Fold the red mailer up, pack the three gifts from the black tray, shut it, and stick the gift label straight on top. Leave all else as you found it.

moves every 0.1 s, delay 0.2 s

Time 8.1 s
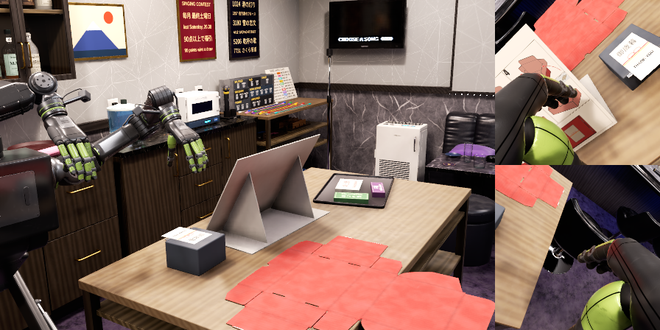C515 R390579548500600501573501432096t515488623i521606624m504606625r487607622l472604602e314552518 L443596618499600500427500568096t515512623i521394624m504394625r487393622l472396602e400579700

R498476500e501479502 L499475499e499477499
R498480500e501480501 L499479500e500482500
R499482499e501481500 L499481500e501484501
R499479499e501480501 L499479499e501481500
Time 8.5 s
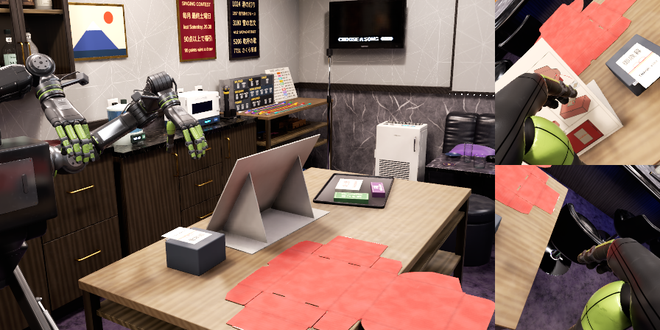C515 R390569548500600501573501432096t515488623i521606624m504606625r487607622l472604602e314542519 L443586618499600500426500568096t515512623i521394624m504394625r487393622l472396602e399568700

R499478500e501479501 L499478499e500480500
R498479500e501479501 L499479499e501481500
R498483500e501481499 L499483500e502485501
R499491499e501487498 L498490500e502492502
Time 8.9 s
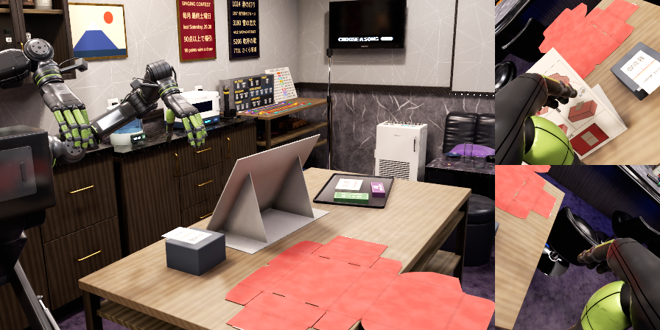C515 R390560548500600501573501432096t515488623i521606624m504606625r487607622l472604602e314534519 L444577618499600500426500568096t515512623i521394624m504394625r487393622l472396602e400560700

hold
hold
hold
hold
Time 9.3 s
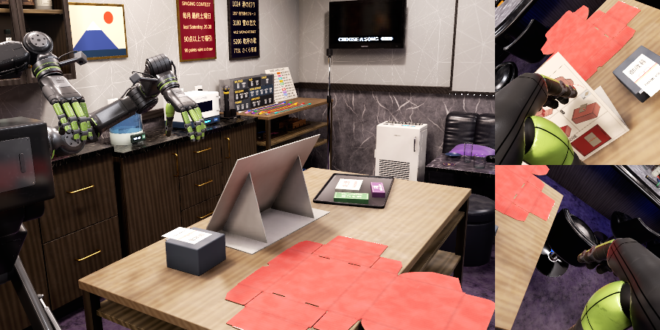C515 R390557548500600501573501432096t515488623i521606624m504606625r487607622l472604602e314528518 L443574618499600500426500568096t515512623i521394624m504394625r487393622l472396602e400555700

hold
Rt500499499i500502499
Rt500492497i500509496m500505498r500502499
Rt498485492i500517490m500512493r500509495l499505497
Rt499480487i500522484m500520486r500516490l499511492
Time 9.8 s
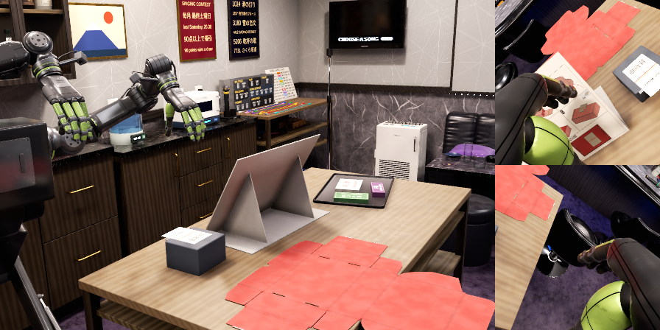C515 R390557548500600501573501432096t515488623i521606624m504606625r487607622l472604602e314528518 L443574618499600500426500568096t515512623i521394624m504394625r487393622l472396602e400555700

Rt500483487m500515488r500517488l498518484
Rt499490490i500510490m500510491l499514487
Rt501496495i500505495m500507495r500508493
Rr500506495l499504495
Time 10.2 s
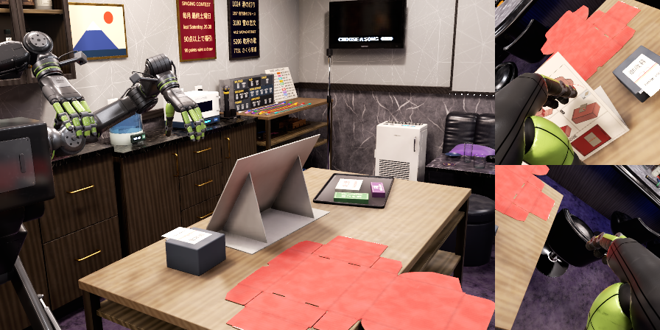C515 R390557548500600501573501432096t514466610i521626610m504625612r487623611l470618592e314528518 L443574618499600500426500568096t515512623i521394624m504394625r487393622l472396602e400555700

Rm500503498l499503496
hold
R499500502502500500500
R499502505504499500500
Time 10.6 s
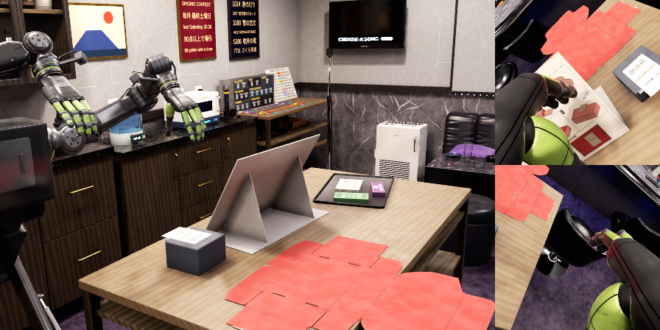C515 R390557548500600501573501432096t515464607i521630607m504630609r487630605l470623586e314528518 L443574618499600500426500568096t515512623i521394624m504394625r487393622l472396602e400555700

R500504509507499500500e500501500
R500506512510499500500e499500499
R501506515513498500500e499501498
R501507519516498500500e500503497
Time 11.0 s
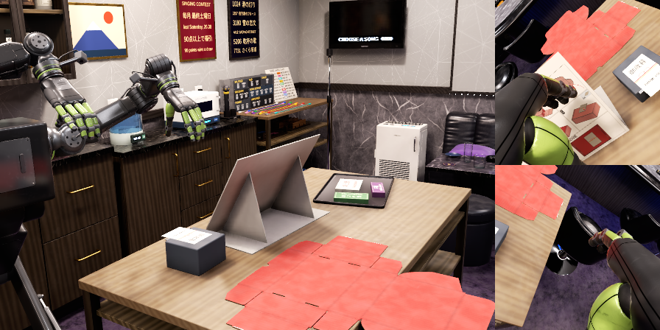C515 R391558551500600509574506433096t515464607i521630607m504630608r487631605l470624585e314529518 L443574618499600500426500568096t515512623i521394624m504394625r487393622l472396602e400555700

R500507523519499500500e500504496
R500505526522500501500e499504495
R500502529525501501500e499504495
R500498531529502501500e499505494 L499499500
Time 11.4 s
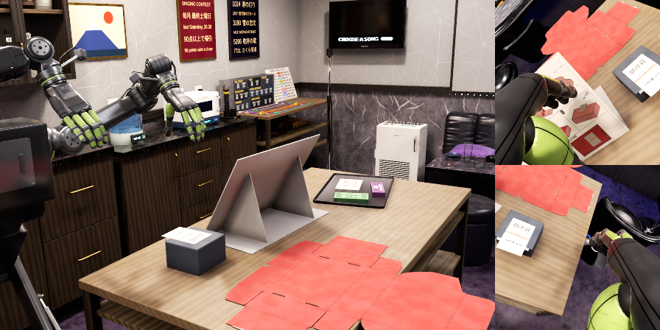C515 R392561561500594533575522438096t515464607i521630607m504630608r487631605l470624585e314530516 L443574618499600500426500568096t515512623i521394624m504394625r487393622l472396602e400555700

R500494533532504502500e499506493
R501488532534506504500e499506493
R502482530537508505500e499506493
R505475526539510506500e498507492
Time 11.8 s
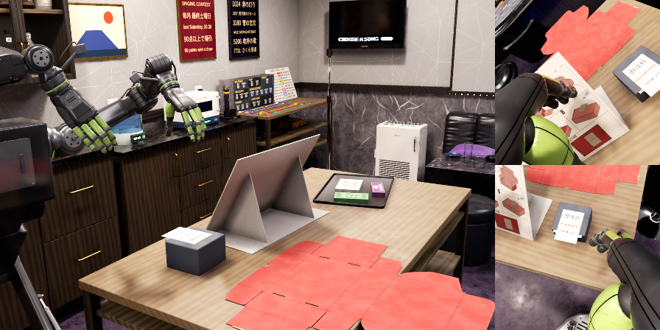C515 R394559577501570571572548451096t515464607i521630607m504630608r487631605l470624585e313532513 L443574619499600500426500568096t515512623i521394624m504394625r487393622l472396602e400555700

R508469520541512507500e498507492
R512464512543515509500e497507492
R517461502545517511500e497508491
R522460490547519513500e498509491
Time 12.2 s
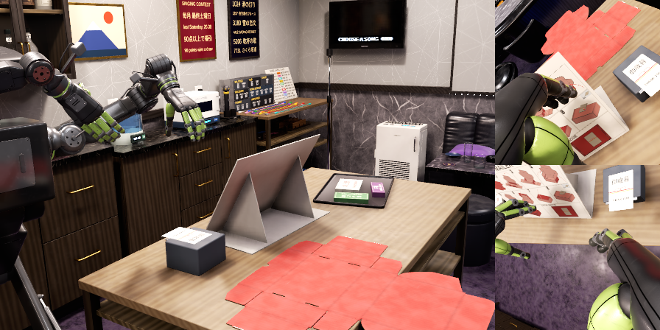C515 R398546588512519598561576478096t515464607i521630607m504630608r487631605l470624585e312534510 L444574619499600500426500568096t515512623i521394624m504394625r487393622l472396602e400555700

R527462477547521516500e497510491
R531468464547523518500e497510491
R533477451548525519500e496509491
R534488440548527521500e495509491
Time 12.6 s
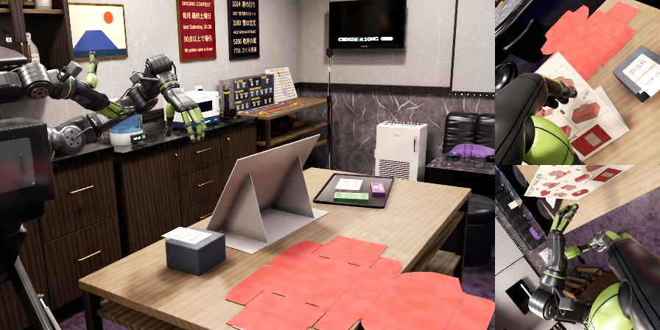C515 R412525579547452574543586528096t515464607i521630607m504630608r487631605l470624585e310539505 L444574618499600500426500568096t515512623i521394624m504394625r487393622l472396602e400555700

R532503431547528522500e496510491
R528518426547529523500
R521533426545529525500
R511538439539529524500
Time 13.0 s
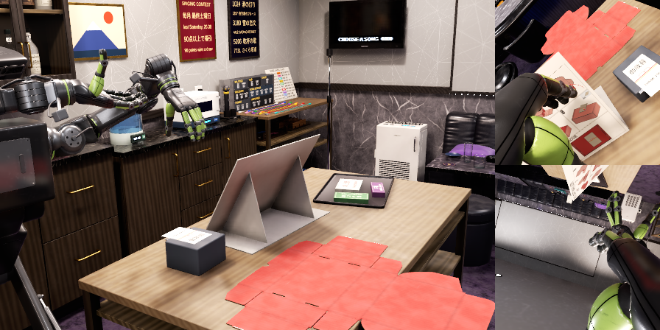C515 R425524551579440514539566564096t515464607i521630607m504630608r487631605l470624585e308542502 L444574618499600500426500568096t515512623i521394624m504394625r487393622l472396602e400555700

R501537458531528521500
R493537470526528520500
R486540473523528520500e503493506
R483548471525527521500e506503502
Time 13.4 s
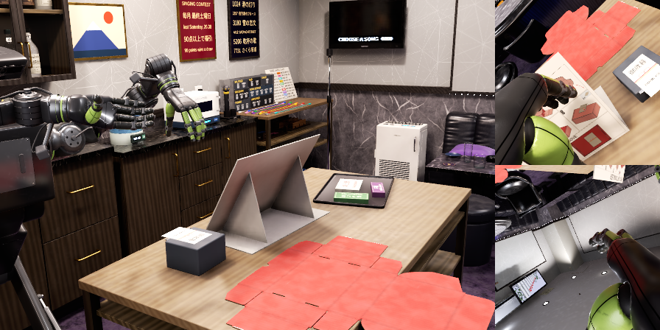C515 R429543524585478452553540575096t515464607i521630607m504630608r487631605l470624585e307543501 L444574618499600500426500568096t515512623i521394624m504394625r487393622l472396602e400555700

R482558472528525523500e509514497
R484561478529519524500e511524493
R486559488528512523500e512531491
R485556496528508523500e510535491
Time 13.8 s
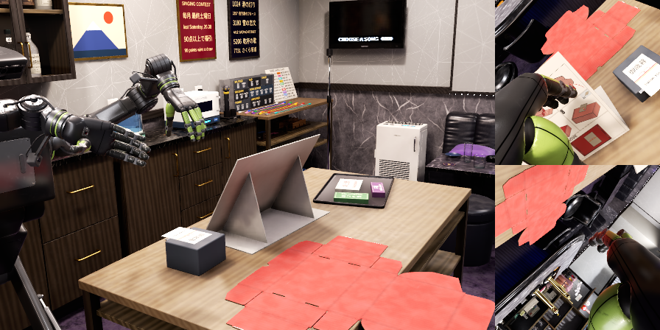C515 R421568512560528425568531566096t515464607i521630607m504630608r487631605l470624585e309544501 L443574619499600500426500568096t515512623i521394624m504394625r487393622l472396602e400555700

R483552504528505522500e509535493
R481546509527502520500e508534494
R480539511525500518500e506531495
R480533513524499517500e503530496
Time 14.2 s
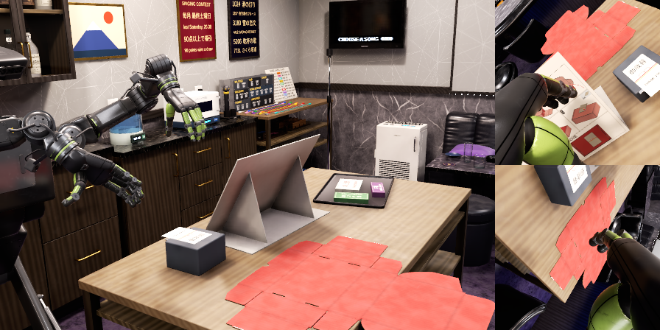C515 R414594512536573442566523571096t515464607i521630607m504630608r487631605l470624585e313559497 L444574618499600500426500568096t515512623i521394624m504394625r487393622l472396602e400555700

R481528514522498515500
R482521514520498513500
R484516513519498511500
R486512511517497509500
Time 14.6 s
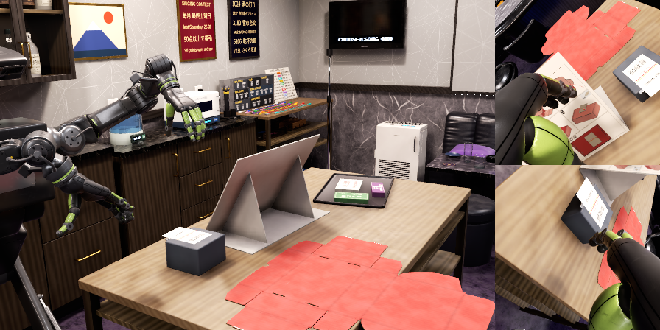C515 R406609519517595474560511579096t515464607i521630607m504630608r487631605l470624585e314572495 L444574618499600500426500568096t515512623i521394624m504394625r487393622l472396602e400555700

R488508509514497507500
R490505507511498505500
R492504506508498504500
R494502504506499502500
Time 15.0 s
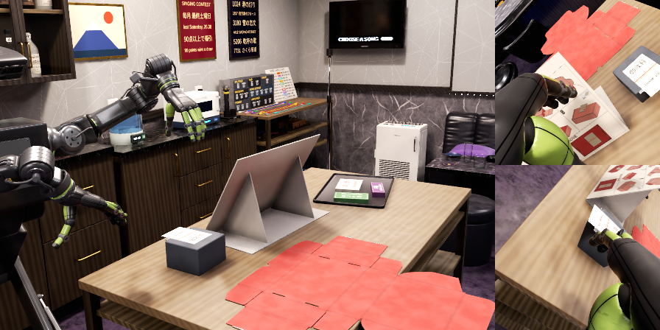C515 R400614525507600498556498583096t515464607i521630607m504630608r487631605l470624585e314580495 L444574618499600500426500568096t515512623i521394624m504394625r487393622l472396602e400555700

R496500502503500501500
hold
hold
hold
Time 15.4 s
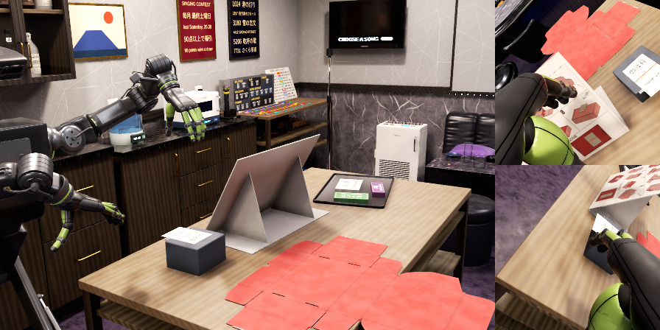C515 R398615527504600505555493583096t515464607i521630607m504630608r487631605l470624585e313583494 L444574618499600500426500568096t515512623i521394624m504394625r487393622l472396602e400555700

hold
hold
R498498500
R497498500
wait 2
R499499500 L499499498t500499500i500501500m500501500r500501500l500501500
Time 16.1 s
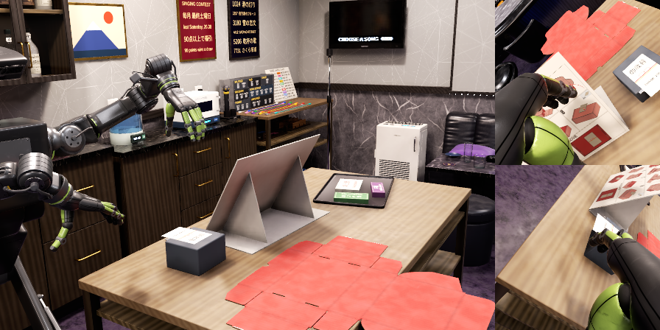C515 R398615527504600505555493583096t515464607i521630607m504630608r487631605l470624585e313583494 L444574618499600500426500568096t515512623i521394624m504394625r487393622l472396602e400555700

L503498492500501500500t500489501i500512501m500512500r500512500l500509505
L507497485500502500500i500513501l500508504
L511497476500503499500t500485501i500513501m500512500r500512500
L515498468500504499500t500487500i500512500m500512500r500512500l501510504
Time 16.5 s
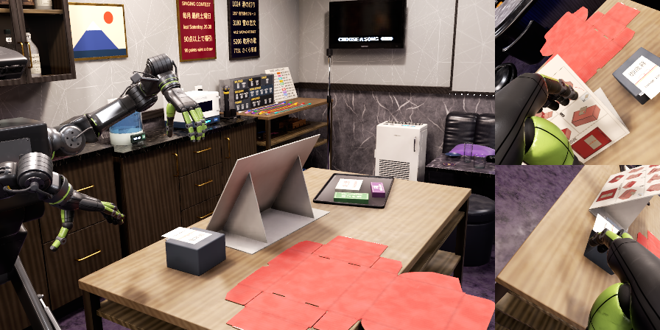C515 R398615527504600505555493583096t515464607i521630607m504630608r487631605l470624585e313583494 L445574616499600500427499569090t515506624i521402625m504400625r488400622l472400605e400553699

L518498463500505499500t500487500i500512500m500512500r500512500l500513502
L520497461500506499500t500488500i500510500m500512500r500512500l500513501
L519497463499505499500t500496500i500501500m500501500r500506500l500505500
L517497466499505499500t501484498i500506499m500503499r500505500l500502499
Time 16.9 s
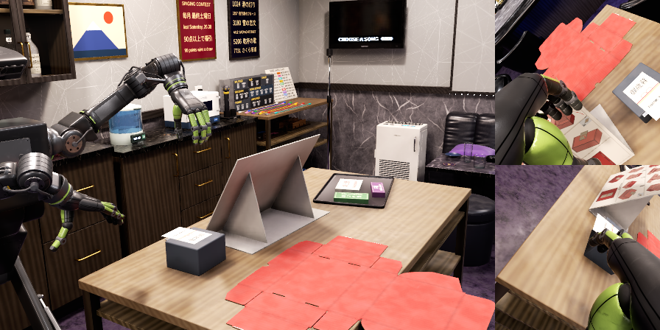C515 R398615527504600505555493583096t515464607i521630607m504630608r487631605l470624585e313583494 L452574601500600501432499573059t515490624i521417626m504415625r488415622l473416610e402540689

L513497473499504499500t500497500i500503500m500504500r500503500l500501500
L509497480499503499500t500489498i500508499m500506499
L504498490t499505500i500501500m500503500
Lt500504500i500499500m500501500
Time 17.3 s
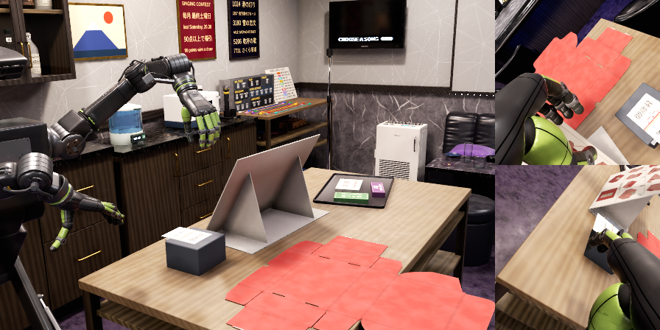C515 R398615527504600505555493583096t515464607i521630607m504630608r487631605l470624585e313583494 L458573588500600501437499578043t516480624i521423625m504420625r488421622l473420609e407534674

Lt500506501
hold
hold
hold
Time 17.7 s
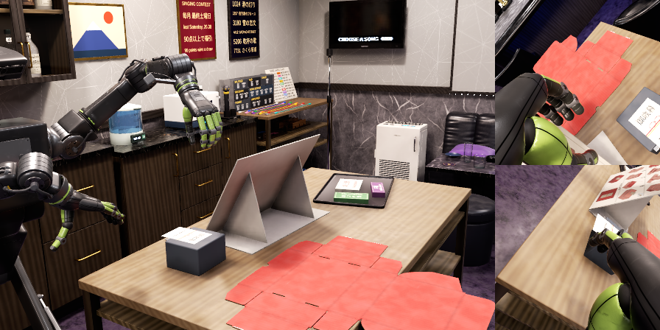C515 R398615527504600505555493583096t515464607i521630607m504630608r487631605l470624585e313583494 L459573586500600500438500578045t515483624i521423625m504422625r488422622l473420609e408534672

L497498499
L497497500
hold
hold
hold
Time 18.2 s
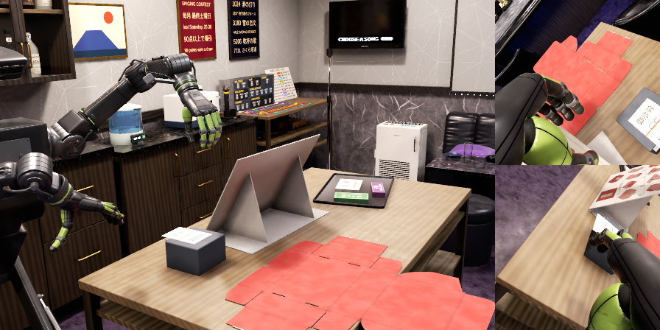C515 R398615527504600505555493583096t515464607i521630607m504630608r487631605l470624585e313583494 L459573586500600500438500578046t515484624i521423625m504422625r488422622l473420609e408533672

B501502500
B502510500
B505520501
B508530501
B510540501
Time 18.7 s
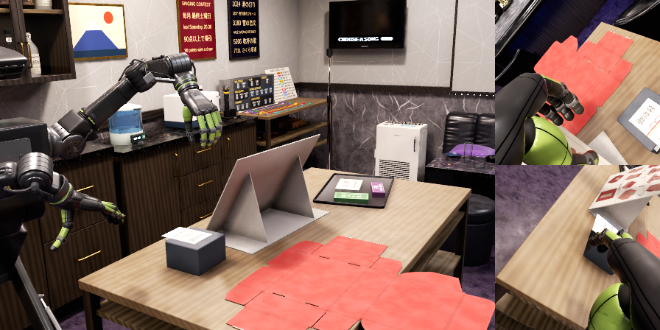C515 R399615527504600506555493583096t515464607i521630607m504630608r487631605l470624585e315583495 L460572586501600500438500578046t515484624i521423625m504422625r488422622l473420609e409533673

B511547501
B513552501
B514556502
B514557502
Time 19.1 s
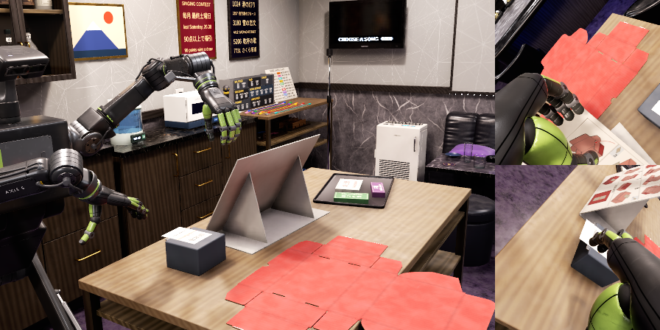C515 R414615537504600506555493583096t515464607i521630607m504630608r487631605l470624585e329583505 L475573596500600500437500578046t515484624i521423625m504422625r488422622l473420609e423534682

B514556501
B513554501
B512549501
B510543501
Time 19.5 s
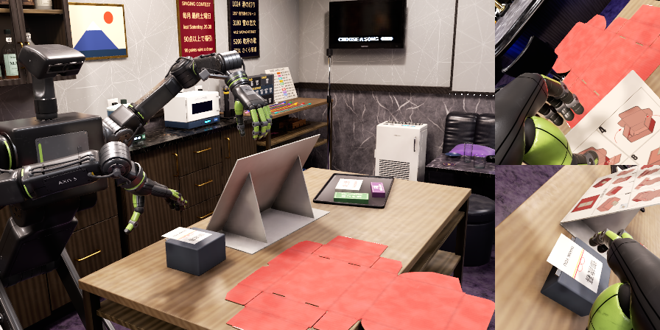C515 R436615552504600505555494583096t515464607i521630607m504630608r487631605l470624585e351583519 L496573612500600500437500578046t515484624i521423625m504422625r488422622l473420609e444533697

B508535501
B506526501
B504515501
L496498498
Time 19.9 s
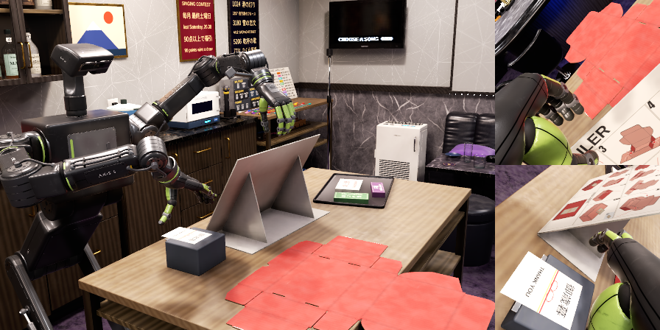C515 R452615563504600505555494584096t515464607i521630607m504630608r487631605l470624585e367583530 L513573623500600500437500578046t515484624i521423625m504422625r488422622l473420609e460533708

hold
hold
hold
hold
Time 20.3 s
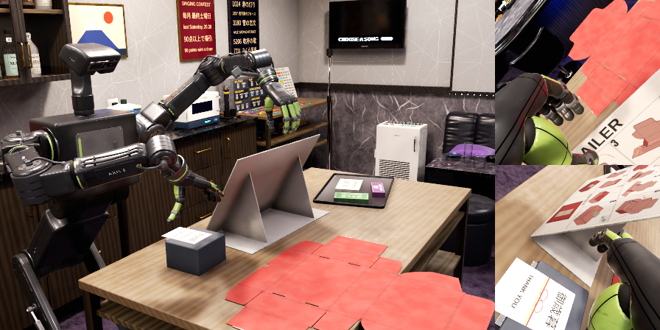C515 R455615565504600505554493584096t515464607i521630607m504630608r487631605l470624585e370583532 L515573625500600500437500578046t515484624i521423625m504422625r488422622l473420609e463533710

hold
hold
hold
R498509500
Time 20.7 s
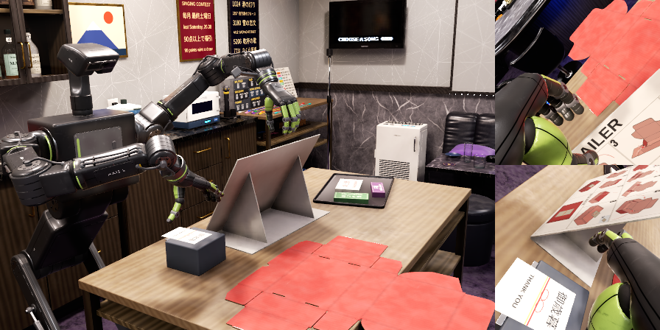C515 R456615565504600505554494584096t515464607i521630607m504630608r487631605l470624585e371583532 L516573626500600500437500577046t515484624i521423625m504422625r488422622l473420609e463533711

R500520501
R501527501
R501527501
R500523501
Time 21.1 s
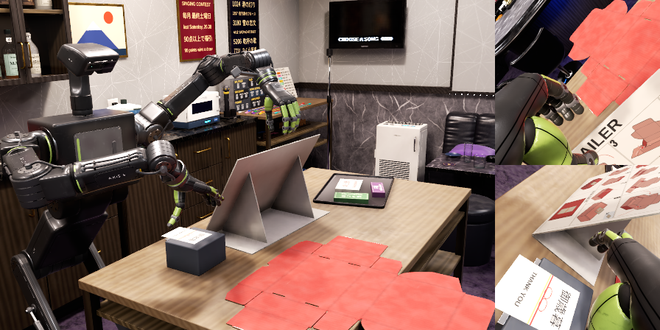C515 R456621565504600505554493584096t515464607i521630607m504630608r487631605l470624585e371587532 L515573625500600500437500578046t515484624i521423625m504422625r488422622l473420609e463533710

R499519501
R499516501
R498515500
R499509499 L499499500
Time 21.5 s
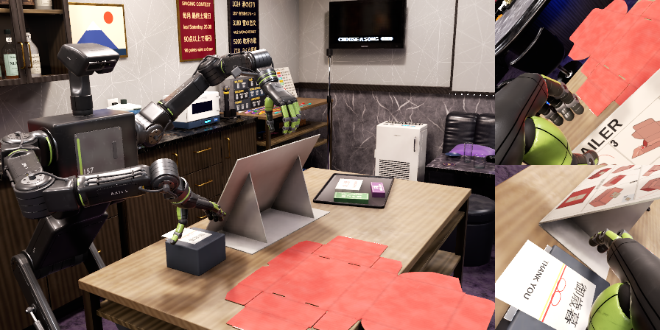C515 R457630566504600505555494584096t515464607i521630607m504630608r487631605l470624585e371591533 L516573625500600500437500577046t515484624i521423625m504422625r488422622l473420609e463533711

Re500499500
hold
Rt500504504i500494505m500495505r500495505l502495506
R498499501501500500500t500505505
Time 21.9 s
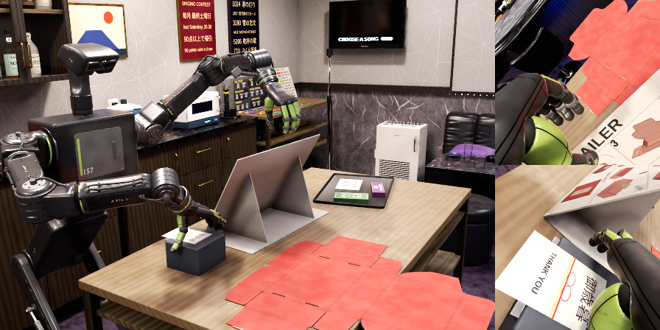C515 R457635566504600505555494584096t515464606i521630607m504630608r487631605l470624585e371593533 L516573625500600500437500577046t515484624i521423625m504422625r488422622l473420609e463533710

Ri500494505m500495505r500494505l502495506
Rt500504503i500495504m500494504r500493505l501495505
Rt500504503i500495504m500494504r500493504l500495504
Rt500505504i500495504m500494504r500494504l500495504
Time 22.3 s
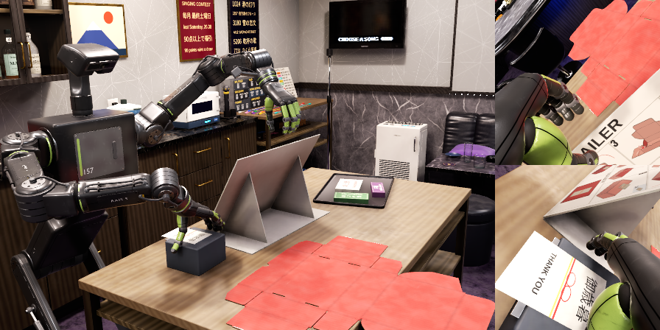C515 R456635566504600506555493583096t515466609i521624612m504626613r487626610l471618591e371593533 L516573625500600500437500577046t515484624i521423625m504422625r488422622l473420609e463534710

R499499500t500505504i500494504m500495504r500495504l500495504
Rt500505503i500494504m500495504r500496503l500496503
Rt500505503i500494504m500495504r500495503l500494504
Rt500502501i500495503m500494503r500495503l500495504
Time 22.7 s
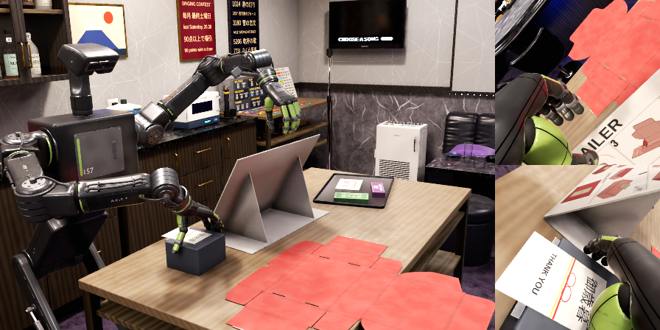C515 R457635566503600506555493583096t515470613i521618617m504619618r487618615l472612596e371593533 L516573625500600500437500578046t515484624i521423625m504422625r488422622l473420609e463534710

Rt500498499i500499500m500494503r500495503l500495504
Rm500494503r500496503l500496503
Rm500495503r500495503l500496503
Rt499505502i500498501m500499500r500498501l500501500
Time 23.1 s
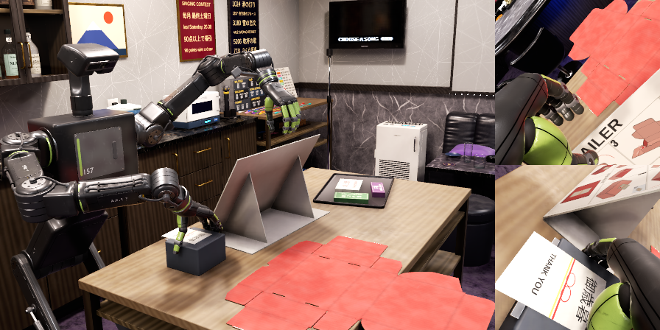C515 R457634566504600506555493583096t516473615i521614620m504612622r488612619l472606601e371593533 L516573625500600500437500577046t515484624i521423625m504422625r488422622l473420609e463534710

Rt500515506i500493503m500498499r500497501
Rt500523509i500488504m500495500r500496501
Rt500521508i500487504m500492501r500494502
Ri500486505m500490502r500493502
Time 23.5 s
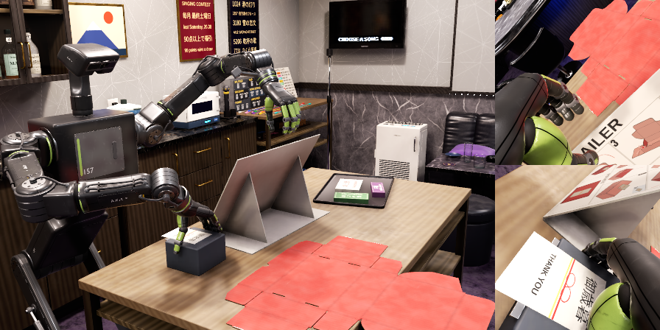C515 R457634566504600506555493584096t516478617i521613620m504611623r487611620l472604603e371593533 L516573625500600500437500577046t515484624i521423625m504422625r488422622l473420609e463533710

Rt500515505i499485505r500492502
Rt501515504
Rr500493502
R498500501
R495500500
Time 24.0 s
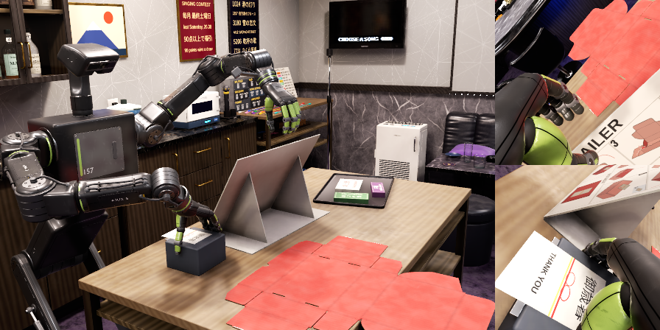C515 R457634566503600506554493584096t515480619i521613620m504611623r487611619l472604603e371593533 L516573625500600500437500578046t515484624i521423625m504422625r488422622l473420609e463534710

R492500499
R489500499t501512503i500484505
R487500498
R488500498
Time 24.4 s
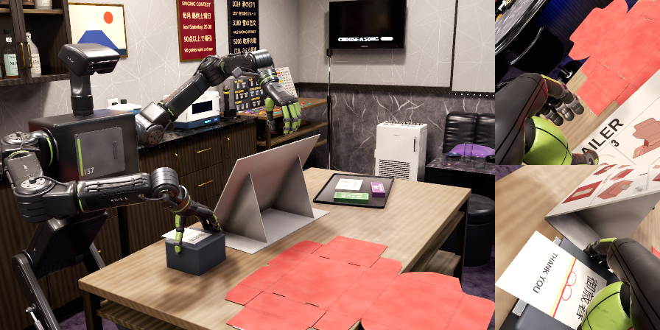C515 R456634566503600506554493584096t513482619i519614619m503612623r486612619l472604602e370593533 L516573626500600500437500577046t515484624i521423625m504422625r488422622l473420609e463534711

Rt505511503i501482506m502488502
hold
hold
R485500496t505513503i501480506m501487502r502490503
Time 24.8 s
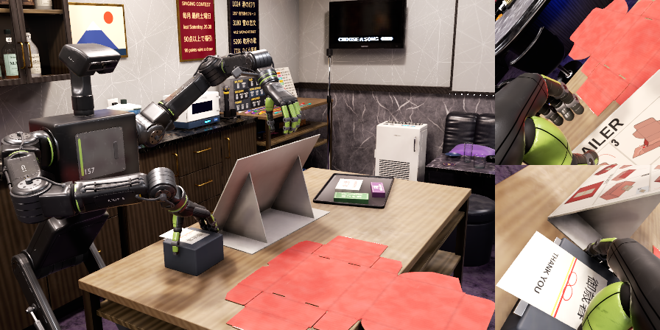C515 R454634565503600506554494584096t513482619i519615619m503613623r486613619l472604602e368593531 L516573626500600500437500577046t515484624i521423625m504422625r488422622l473420609e463533711

R475500493t504515504i501479506m501486502
R469500491t502523505i501483505m501489501r501493502 L497498500
R468500490r501494502
R468500490
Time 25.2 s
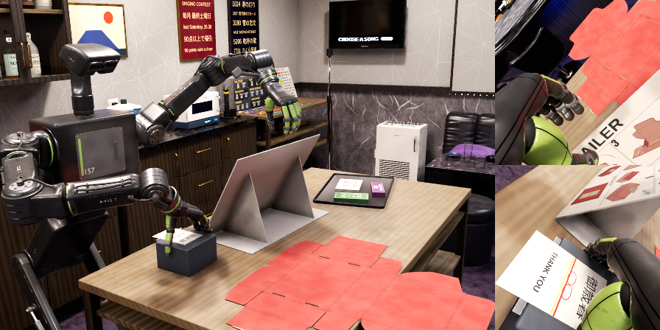C515 R449634564503600505554494584096t514482620i520614619m503612623r486613619l472604602e364593530 L516573626500600500437500577046t515484624i521423625m504422625r488422622l473420609e463533711

R469500490e472499490
R469500490
R468500490t504521504i500481506m501487502r501491503
R467500491
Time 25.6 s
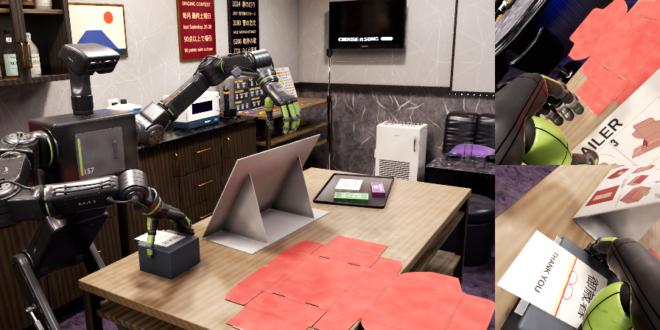C515 R436634561503600505554494584096t512484620i520616618m503614622r486615618l472604602e350593525 L516573626500600500437500577046t515484624i521423625m504422625r488422622l473420609e463533711

R467500491
R468500491t505520504
R468500491
R469500491
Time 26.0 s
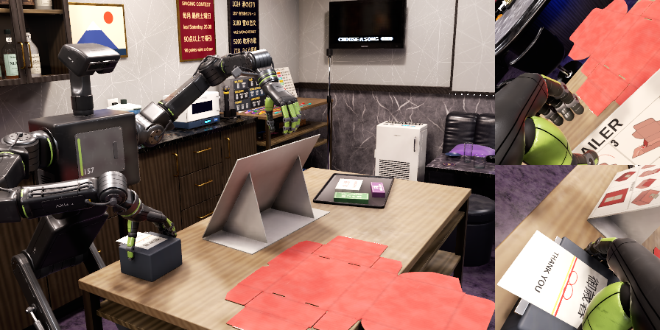C515 R425634558503600505554494584096t512484620i520615618m503614622r486615618l472604602e341593523 L516573625500600500437500577046t515484624i521423625m504422625r488422622l473420609e463533711

R472500492
R481500495
R490500497
hold
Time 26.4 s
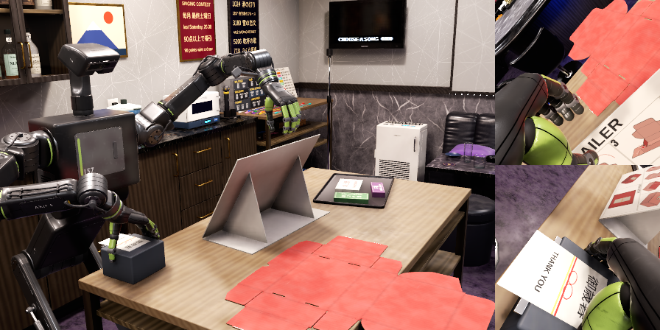C515 R415634556503600505554494584096t513484620i520615618m503614622r486614618l472604602e330593523 L516573626500600500437500577046t515484624i521423625m504422625r488422622l473420609e463533711

hold
R496500499t501518505i500485505m501490502r501493502
R497500500t499505502i500495502m500497501r500498501l500501500
Rt500499499i500501499m500501499r500501499
R497498499t500498499i500503498m500503498r500504498l500503498
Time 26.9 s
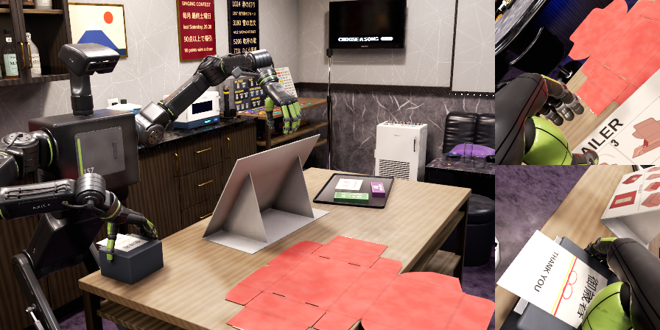C515 R415634556503600505554494584096t513484620i519615618m503614622r486614618l472604602e329593523 L516573626500600500437500577046t515484624i521423625m504422625r488422622l473420609e463533711

R498490499t501496497i500505496m500505496r500504497l500505497e498494499
R499479499t505486491i501514488m501514487r501519484l498519482
R499471499t501484488i501512489m501513487r501515486
R498467499500502500500t500488490i501508493m501511490r501510490
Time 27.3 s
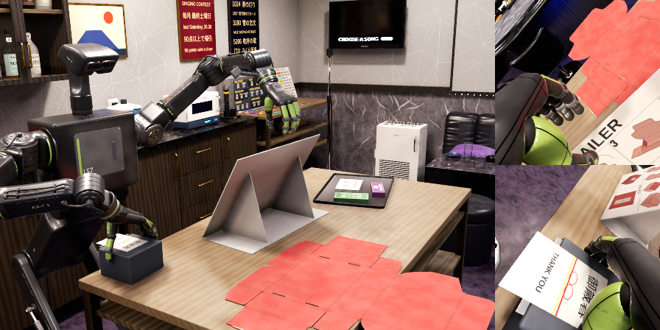C515 R414632556503600505555494584096t513479618i519620615m502618619r486619616l472608600e329591522 L515573625500600500437500578046t515484624i521423625m504422625r488422622l473420609e463534710

R494470497500507500500t500495494m501504497r501501498l499505494
R490475494500511500500t501498498i501500501r501499501l499503496
R487481492500515501500l499503496
R486486491499517501500
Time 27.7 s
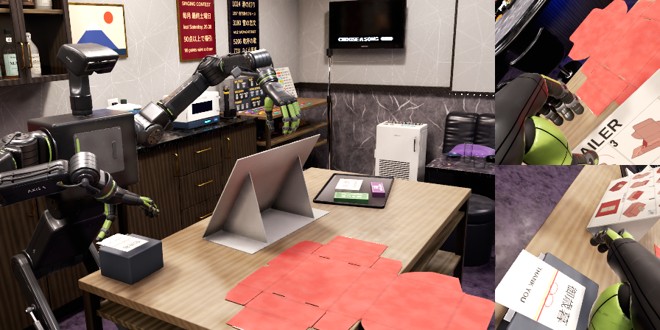C515 R414620555504600505558493581096t514465607i520630606m504631607r487632603l470622587e328587522 L516573625500600500437500578046t515484624i521423625m504422625r488422622l473420609e463534710

R486488490499517501500l499503496
R486488491499517501500
R486488491499517501500e477489503
R486488491499517501500
